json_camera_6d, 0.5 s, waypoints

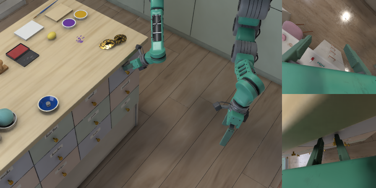R -86 -149 2235, -73 25 64, 55 -35 76, 34. L 325 149 1538, -23 72 66, 24 -61 75, 104. Base. Camera 1694, 2 -65 -76
{"right": {"position": [-0.086, -0.149, 2.235], "rotation": [-0.409, -0.905, -0.114, 0.553, -0.345, 0.758], "gripper": 0.034}, "left": {"position": [0.325, 0.149, 1.538], "rotation": [-0.944, -0.330, 0.030, 0.237, -0.611, 0.755], "gripper": 0.104}, "base": [0.000, 0.000, 0.000]}

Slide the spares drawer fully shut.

{"right": {"position": [-0.050, -0.143, 2.203], "rotation": [-0.397, -0.908, -0.131, 0.550, -0.350, 0.758], "gripper": 0.083}, "left": {"position": [0.321, 0.148, 1.541], "rotation": [-0.943, -0.332, 0.027, 0.237, -0.613, 0.754], "gripper": 0.104}, "base": [0.000, 0.000, 0.000]}
